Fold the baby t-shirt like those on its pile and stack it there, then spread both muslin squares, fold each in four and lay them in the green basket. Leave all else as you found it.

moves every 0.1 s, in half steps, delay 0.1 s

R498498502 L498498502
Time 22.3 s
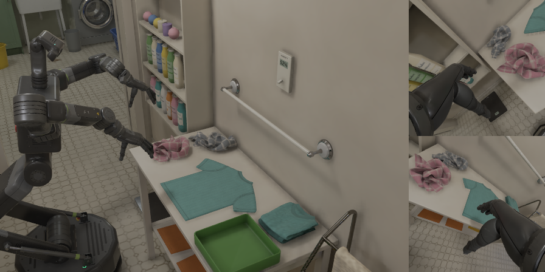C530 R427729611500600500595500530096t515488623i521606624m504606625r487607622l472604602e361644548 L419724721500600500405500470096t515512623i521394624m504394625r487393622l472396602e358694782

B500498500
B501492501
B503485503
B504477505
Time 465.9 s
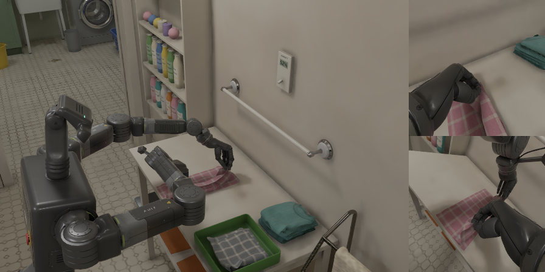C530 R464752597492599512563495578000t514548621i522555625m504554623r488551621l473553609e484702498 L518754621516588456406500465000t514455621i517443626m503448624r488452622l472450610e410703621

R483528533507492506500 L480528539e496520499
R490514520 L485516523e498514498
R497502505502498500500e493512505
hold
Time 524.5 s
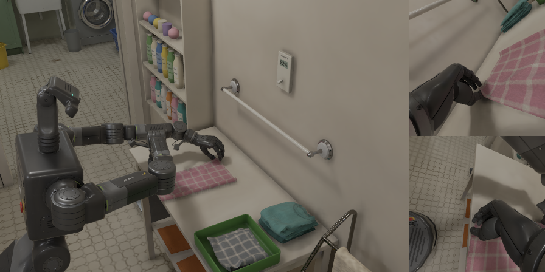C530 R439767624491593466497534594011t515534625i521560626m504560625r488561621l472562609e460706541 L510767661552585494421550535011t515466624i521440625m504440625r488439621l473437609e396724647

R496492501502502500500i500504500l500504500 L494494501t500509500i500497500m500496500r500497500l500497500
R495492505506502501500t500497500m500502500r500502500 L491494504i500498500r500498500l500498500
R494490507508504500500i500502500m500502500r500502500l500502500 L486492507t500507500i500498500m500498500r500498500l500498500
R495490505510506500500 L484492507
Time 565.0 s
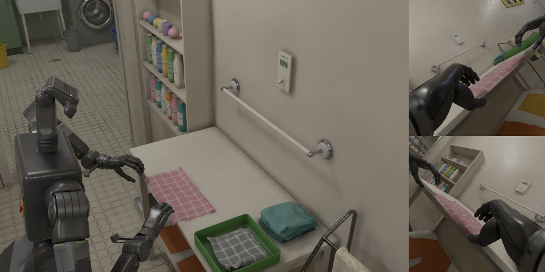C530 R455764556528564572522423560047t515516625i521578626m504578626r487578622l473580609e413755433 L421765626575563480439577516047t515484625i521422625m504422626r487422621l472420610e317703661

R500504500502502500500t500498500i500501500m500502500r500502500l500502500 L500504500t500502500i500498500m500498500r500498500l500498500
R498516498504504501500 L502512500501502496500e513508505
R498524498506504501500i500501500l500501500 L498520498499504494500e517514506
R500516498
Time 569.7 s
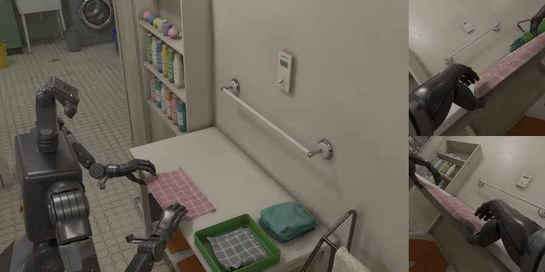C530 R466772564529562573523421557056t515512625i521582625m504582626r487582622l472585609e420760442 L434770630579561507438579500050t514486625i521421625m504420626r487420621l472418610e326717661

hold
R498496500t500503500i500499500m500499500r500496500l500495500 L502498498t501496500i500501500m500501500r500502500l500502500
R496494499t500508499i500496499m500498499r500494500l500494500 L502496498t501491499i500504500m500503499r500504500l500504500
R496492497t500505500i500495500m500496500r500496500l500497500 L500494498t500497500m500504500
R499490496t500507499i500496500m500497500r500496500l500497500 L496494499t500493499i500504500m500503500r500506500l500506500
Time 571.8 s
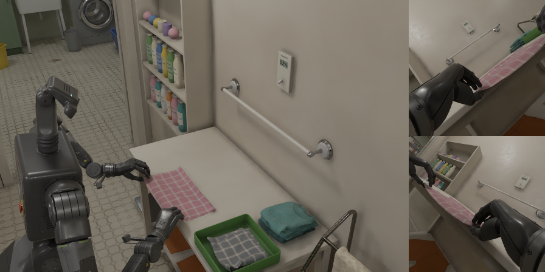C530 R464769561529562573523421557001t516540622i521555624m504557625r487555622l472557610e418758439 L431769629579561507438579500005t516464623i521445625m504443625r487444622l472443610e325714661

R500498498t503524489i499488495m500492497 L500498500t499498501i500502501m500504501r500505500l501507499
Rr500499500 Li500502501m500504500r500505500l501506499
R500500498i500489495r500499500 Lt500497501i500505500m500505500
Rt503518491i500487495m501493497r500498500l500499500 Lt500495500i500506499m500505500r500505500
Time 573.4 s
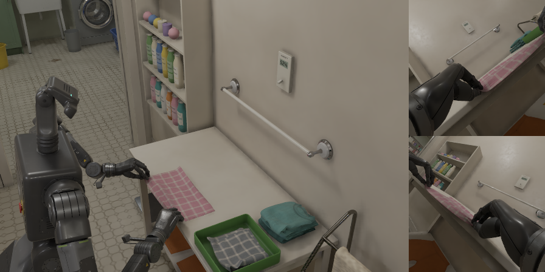C530 R464769561529562573523421557000t516549620i522555625m503554625r487550622l472552610e418758439 L431769629579561507439579500000t511458625i522452625m506447627r487454622l473451609e324714661

hold
hold
Lt507467484
R502496498 L500500500
R502490498 L502492500
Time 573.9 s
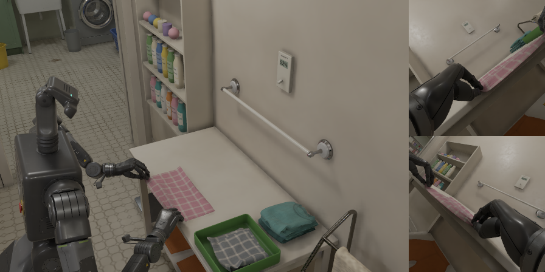C530 R464769561529562573523421557000t516549620i522555625m503554625r487550622l472552610e418758439 L431769629579561507439579500000t512458625i522452625m509447627r487454622l473451609e324714661

R504482499 L504484501
R508472502497500504500 L505472503497500504500m496514493
R511466504496500507500 L509464504496500507500
R513460505496500509500 L513458507496498511500
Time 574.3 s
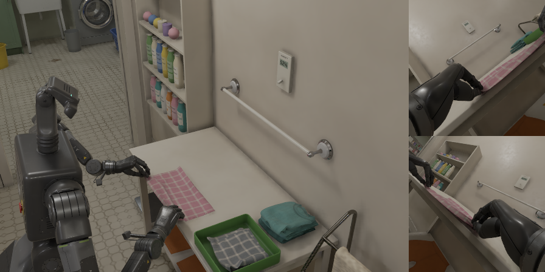C530 R465765561528563572524422558000t516549620i522555625m503554625r487550622l472552610e420758439 L431765630578563506437578499000t510458624i522452625m504447628r487454622l473451609e324712662

R515462505496500511500 L515460507496498511500
R510472502496500507500i497485494 L509474504496500507500
Rm501492496
L500498500
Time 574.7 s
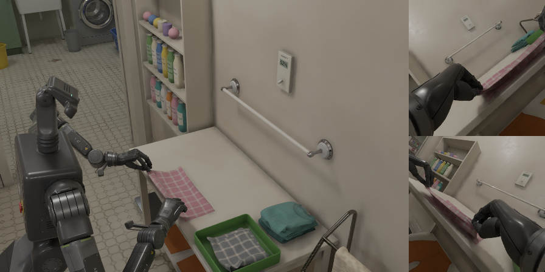C530 R467759562524566571529426560000t516549620i520556625m503554625r487550622l472552610e426756440 L434759631573568504432574497000t510457624i522452625m501447628r487454622l473451609e322707662

Rt503518491i500483493l501499500
R502500498r500499500
R504496499 L502494500
R511476504496500507500t503519490 L511476506497500505500
R523454509493500513500m502491496 L524454513493500513500
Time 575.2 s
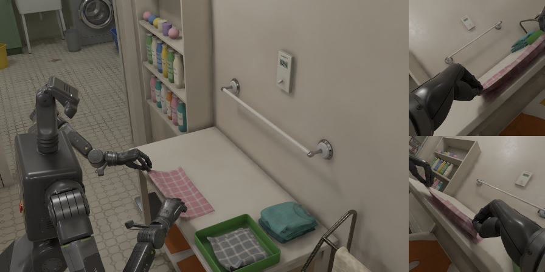C530 R468759562524567570530426560000t516549620i520556625m503554625r487549622l473551610e427756440 L434759631573568504432573497000t510457624i522452625m501447628r487454622l473451609e322707662

R532444515492500517500l500499500 L531442517492500519500
R538442516492500519500 L536438516492500519500
R539444516490500518500 L539442518492500519500
R541448517490500518500 L541448519492500517500
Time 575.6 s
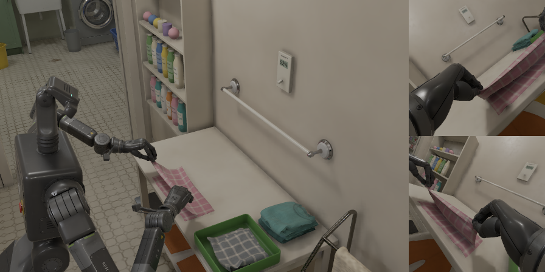C530 R474748566515573567538433564000t516549621i520556626m504554626r487549622l473550610e439752444 L440748634564576500424564493000t510456624i522452625m501447628r487454622l473451609e322702663

R541450519492500517500 L541450519492500517500
R545454520492502517500 L545452522492500517500e536492512
R552456523490502518500 L550454523490500518500
R558458524490500520500 L556456526490500518500
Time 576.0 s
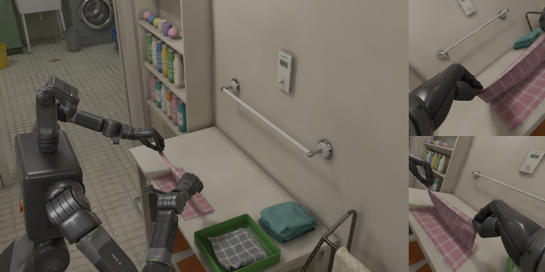C530 R482738570506579562546443568000t516549621i520556626m504554626r487549622l473550610e453745451 L449738639555584495417554489000t510456624i522452625m501447628r487454622l473451609e328701665

R568460528489500522500 L565462532489500522500
R579464535489500524500 L576464536489500524500
R584474540489500524500 L584474540489500524500
R586488540489500522500 L584488540489500524500
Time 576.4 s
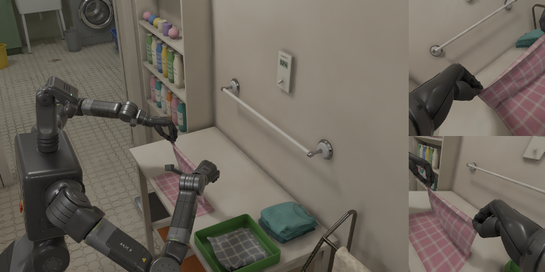C530 R496731577493583555554457573000t516549621i520556626m504554626r487549622l473550610e465737462 L463731645541590488409539486000t510456624i522452625m501447628r487454622l473451609e342700668

R582502537490502520500 L580502537491500523500
R579512535492502519500 L576512536492498519500e594496491
R569522531493502515500 L569520533493498515500e584498487
R562526527493500513500 L559524529495498513500
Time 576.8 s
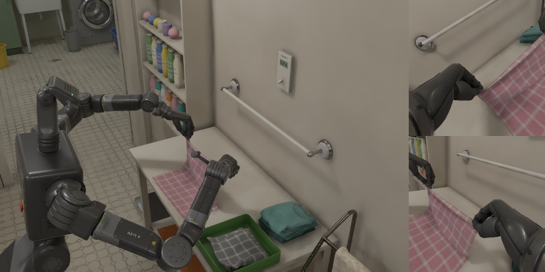C530 R513733585480585549559470575000t516549621i520556626m504554626r487549622l473550610e473730477 L479733653527594481404524484000t510455624i522452625m501446628r487454622l473451609e363699667

R547524520496500509500 L545524522496500509500
R532518513497502505500 L530520514499500506500
R517510506i500482492 L515512507499498504500
R506502501
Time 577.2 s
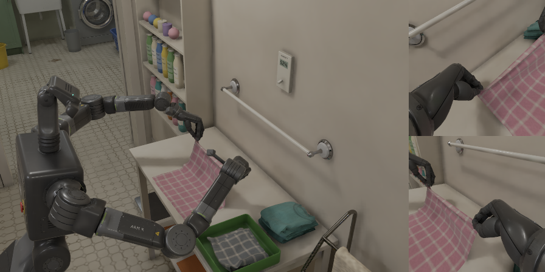C530 R521738589475585546561477576000t517549621i520556626m504554626r487549622l473550610e475727487 L488737657520595478403517483000t510455624i522452625m501446628r487454622l473451609e375700664

Rr500499500
R498498498500500500500i495485493
hold
hold
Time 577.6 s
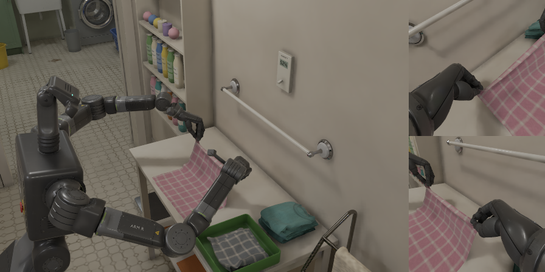C530 R522738589475585546561477576000t517550620i524555625m504553626r487548622l473550610e475727488 L488738657520595478403517482000t510455624i522452625m501446628r487454622l473451609e376700664

Ri497483493
hold
R504502499 L504502501
R516512501 L515512505
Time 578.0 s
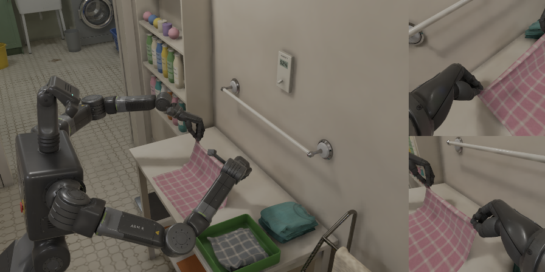C530 R522738589475585546561477576000t517550620i525554625m504553626r487548622l473550610e475727489 L488738657520595478403517482000t510455624i522452625m501446628r487454622l473451609e376700664

R528522502 L525520507
R532526503500500502500 L527524508500500502500
R531526500499500504500 L525526507499500504500
R527524499499500504500 L523526507499500504500
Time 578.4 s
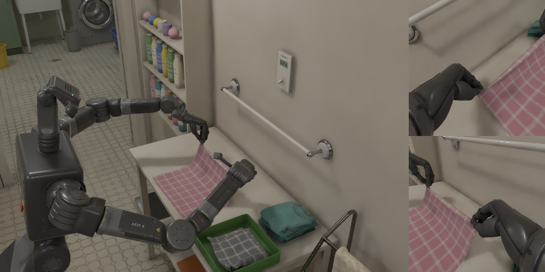C530 R527743590474585546561478576000t517550620i525554625m504553626r487548622l473550610e475727492 L493742659520595478403516482000t510455624i522452625m501446628r487454622l473451609e381702662

R523522499497500504500 L521522506499500504500
R519516498 L515518505
R515510497 L509512504
R507504495500502498500
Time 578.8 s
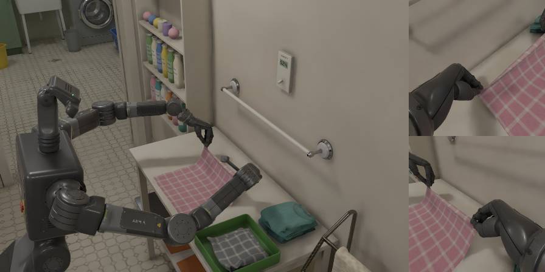C530 R532748591471585545561480576000t517551620i525554625m504553626r487548622l473550610e475725497 L498748660517596477402513483000t510455624i522452625m501446628r487454622l473451609e387704659

hold
R499498494
hold
R499496494 L495496503
R490484490 L486484497500500498500
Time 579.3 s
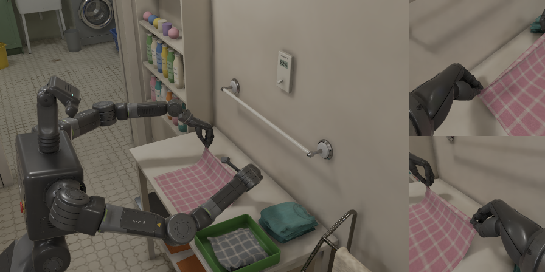C530 R532748591472585545562480576000t517551620i525554625m504553626r487548622l473550610e475725498 L498748660517596477402514483000t510455624i522452625m501446628r487454622l473451609e388705658

R479468483501500496500 L476468489503500496500
R466454477501500494500 L463452482503500496500
R459450473503500495500 L455448478503500496500e454472523
R451452469503500495500e500506441 L448450475503500495500
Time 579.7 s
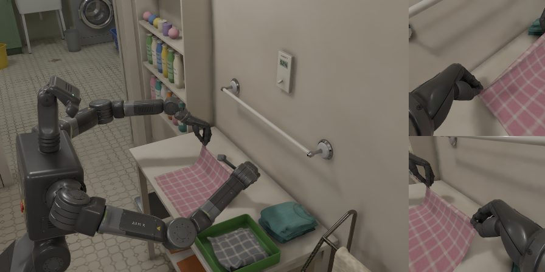C530 R527742588474585546561477576000t517551620i525554625m504553626r487548622l473550610e475727490 L493742657520596478403516483000t510455624i522452625m501446628r487454622l473451609e380701662

R444458466504500493500 L441458471504500493500
R438468463504500491500 L435468468504500491500
R433480459506500489500 L429480467507500487500
R433496459507500487500 L429496467507500485500
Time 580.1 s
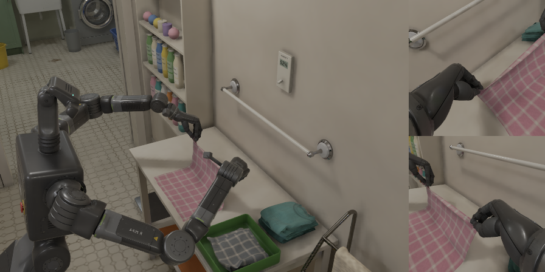C530 R516735582480585548560472575000t517551620i525554625m504553626r487548622l473550610e473730476 L482734651526595481404523483000t510455624i522452625m501446628r487454622l473451609e366699667

R432508461508500483500 L429510467507500485500
R432522461508500483500 L429524467510500484500
R430532463510500484500 L427534468510500484500
R432542463510500482500 L429542469510500482500
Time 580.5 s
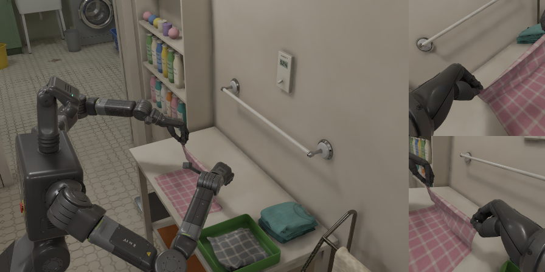C530 R505737576488584552556462573000t517551620i525554625m504553626r487548622l473550610e468735466 L470736646535592486407533485000t510455624i522452625m501446628r487454622l473451609e354701668

R434548464510500480500 L431548469510500480500
R439554467511500478500 L437554471510500480500
R443556468510500480500 L440558473510500480500
R449556471508500479500 L446560475510500480500
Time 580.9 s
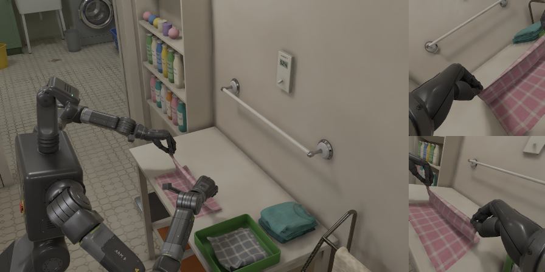C530 R492746570500581559550449570000t518551620i525554625m504553626r487548622l473550610e457743453 L458746639548587492413547487000t510455624i522452625m501446628r487454622l473451609e339706667

R452556474508500481500 L452560478510500482500
R460554477508500483500 L457554481508500483500
R466550479507500485500 L464548484507500485500e472524486
R475538485506500489500 L474540488506500489500
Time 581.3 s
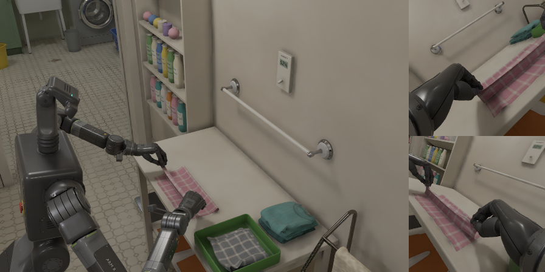C530 R483758565510577563543439567000t518551620i525554625m504553626r487548622l473550610e444749445 L448758635559581497420559490000t510455624i522452625m501447628r487454622l473451609e330714663

R482530488504500493500 L481530492
R489518492 L487518495503500496500
hold
hold
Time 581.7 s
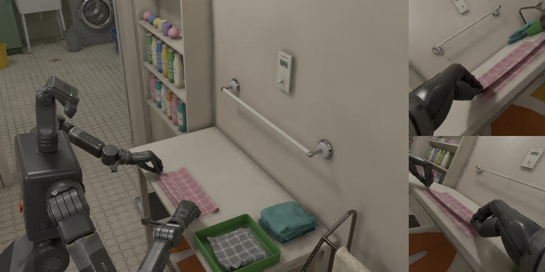C530 R479765563514574566539435565000t518551620i525554625m504553626r487548622l473550610e437752442 L445765633563577499423563492000t510455624i522452625m501447628r487454622l473451609e328717661

L500498502500500500500
hold
hold
R493498494500500498500 L492498498502500498500
R488500491503500496500 L487498495503500496500
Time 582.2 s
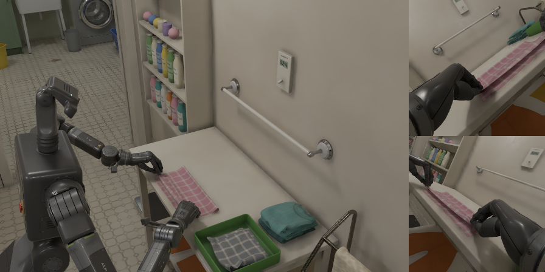C530 R479765563514574566539435565000t518551620i525554625m504553626r487548622l473550610e437752442 L444765633564577499423564492000t510455624i522452625m501447628r487454622l473451609e328717661

R484502489503500495500 L483500494503500496500
R484502489503500495500 L483502494503500496500
R486502491 L485504495503500495500
R488502491503500496500 L487504495503500495500
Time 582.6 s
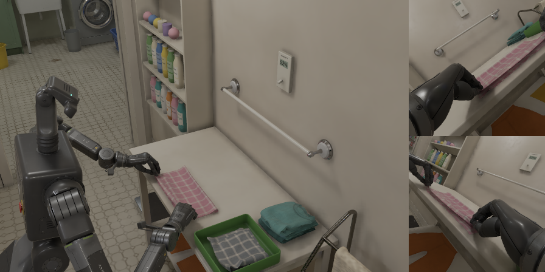C530 R475766561517572567537432564000t518551620i525554625m504553626r487548622l473550610e433753440 L441766631566575500425566494000t510455624i522452625m501447628r487454622l473451609e325717661

R489504492503500495500 L489504496503500496500
R491504494 L490502498503498496500
hold
R499498496500500498500 L498498500500500498500
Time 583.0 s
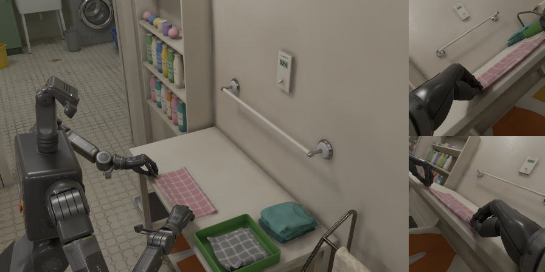C530 R474767561519571568535431563000t518551620i525554625m504553626r487548622l473550610e431753440 L439767631568573502427568494000t510455624i522452625m501447628r487454622l473451609e324718660

hold
hold
R500496498
R500496500t501515492i495486494m500492496r500501500l500501500 Lt508473487i497515493m503513493r500498500l499499501
R500492502t499503499i495493497m500497498r500505500l499505500 L502496500t507487494i499504498m503506495r500494500l499495501
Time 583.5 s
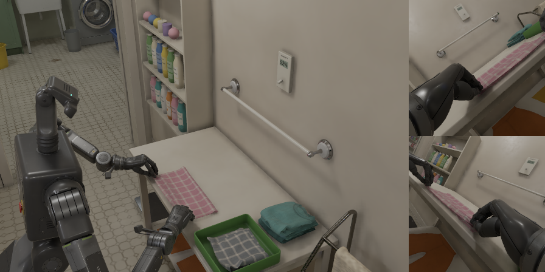C530 R474767561519571568535430563000t517551620i525554626m504553625r487548622l473550610e431753440 L439767630568573501427568494000t510455624i522453625m501447628r487453622l472450609e324718660

R499490504t498489503i497500499m500504499r500507500l499509500 L504494499t506500499i499494501m503502496r500493500l500495500
R501490504t498481504i499507500m500509500r500509500l500511500 L507492497t505511501i499489501m502494499r501492499l500489500
R500490502t498483504i499503499m500506500r500508500l501506500 L502492498t505506502i499495500m501501498r500496500l500496500
R498490500t499485502i499508500m500507500r500508500l501507500 L500492498t504510501i499492499m501496498r500493500l500494500
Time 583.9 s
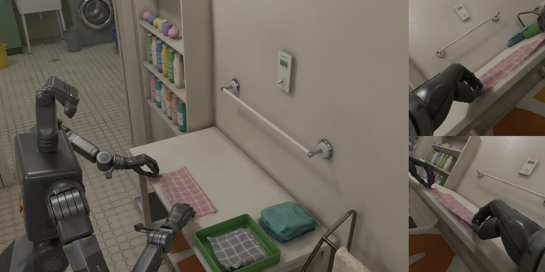C530 R474766562519571568535430563006t515538623i522559625m504559625r487557622l472561610e431754440 L440766630568573502427568494002t514461624i521445626m504443626r488445621l472442609e325718660

R493490496t500494501i499504500m500503500r500506500 L495492497t501505500i500496500m501497499
R489492492t500495500i500505500m500505500r500507500l500506500 L489492496t500509500i500491500m500491500r500491500l500491500
R486494487i500503500l500504500 L482494496t499503500i500497500m500496501r500496500l500496500
R485496483t500498500i500503500m500503500l500504500 L478494497t499506500i500494500m500494500r500494500l500493500
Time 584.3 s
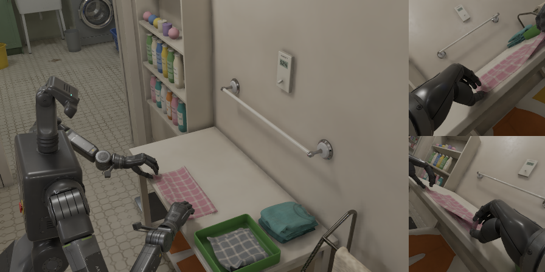C530 R472764561519571568535430563022t515528625i521565625m504565625r487566622l473567610e430754440 L439765630568573501427568494017t515469625i521437625m504437625r487437621l472435609e324717660

R485494483 L478494497m500496500
R485492485r500501500 L480490498
R489484492494496499500t500501500i500499500m500499500r500499500l500499500 L488484498501498504500t501500500i500501500m499500500r500500501l500501500
R498476502482490496500 L500474500503494513500t500499500i500501500m500501500r500501500
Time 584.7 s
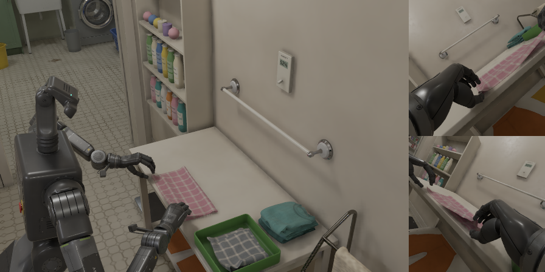C530 R469763558519571568534431563026t515527625i521567625m504567625r487568622l473570610e427752436 L434764630568573502427568494025t515473624i521433625m504433625r487433621l472430609e321713661

R506470511475484495500t501503500i501500500r500496500l500495500 L510470500506490520500t500497500m500501500r500502500l501503500
R509472514471482494500t501507499i500498500m500499500r500495500l500494500 L514472501506490522500t500492498i500502499
R509476514470484496500t500503500m500498500r500498500l500498500 L518476502503490523500t500499500i500501500r500503500l500502500
R509480516471484500500t500503499 L522480503497488526500t501495499i500503500m500502500
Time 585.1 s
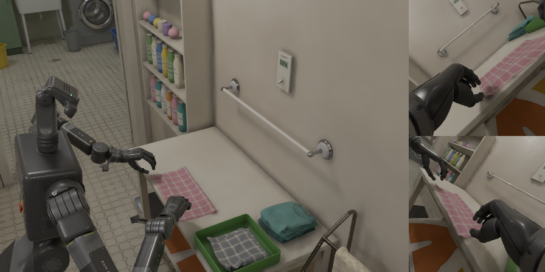C530 R470758559516582556524442578019t515532624i521565625m504566625r487563622l473565610e441745437 L436759630558581508419558491019t515468624i521435625m504434625r487435622l473433609e323710662

R510484519473482503500t500508498i500495499m500497499r500499500l500499500 L528482504492488527500t500501501i500500501l500502500
R513486517474482505500t500499500i500499500m500499500 L533484507492488527500t500499500i500501500m500501500r500502500l500502500
R514488519474484505500t500504499i500498500m500498500r500497500l500497500 L539486508493486525500t501492498i500505499m500503499r500503500l500503500
R514488521474484505500t500498501 L543488509493486525500t500499500i500503500m500502500r500502500
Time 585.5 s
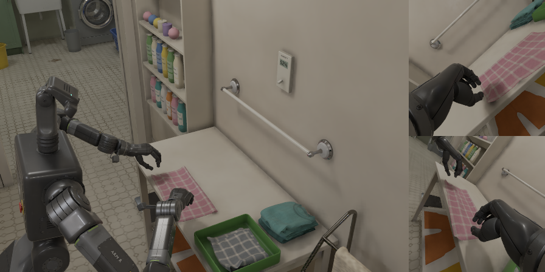C530 R472756562508591540515459590013t515535623i521562625m504563625r487562622l473564610e455737444 L441756632541591509411542482016t515468624i521436625m504436625r487438622l472436609e331713663

R514490523474484505500t500500501i500496500m500495500r500497500l500498500 L547490510492486527500t500499501i500504500m500504500r500503500l500503500
R516492524474482505500t500504499i500497499m500498499 L553492511492488527500m500504500
R512494519479486504500t500500501i500499500m500499500r500499500 L543494509494490521500t500497499m500501500
Rt500503499i500499500m500499500 Lt501489496i500506498m500502499
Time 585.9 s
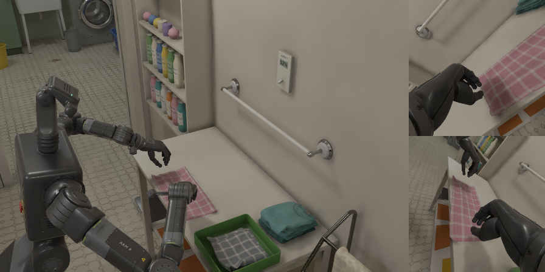C530 R475755567501597523505477597007t515537623i521559625m504560625r487559622l473561610e465733456 L451755634522597507407523472009t515465624i521441625m504440625r487441622l472439609e347719664

Rt501510497i500495499m500497500 L502496498t500499500i500501500m500499500
R496496497t500501500i500501500m500501500 Lt500497500i500501500m500501500
Rt500504499i500499500m500499500 Lt500494498i500502499m500502499
Rt499493502i500502501m500500501 Li500504498m500503499
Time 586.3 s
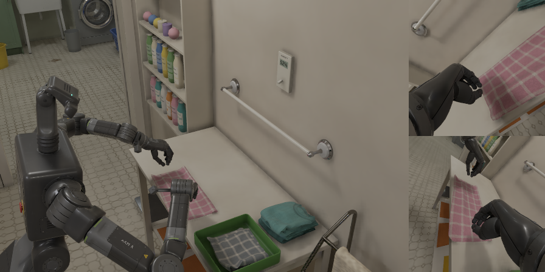C530 R475754567501598520504480598003t516541623i521558624m504559625r487559622l473561610e467732459 L452754634520598506407521470002t516460623i521444625m504441625r487441622l472439609e351720664

Lt499507502i500497501m500500501
hold
hold
hold
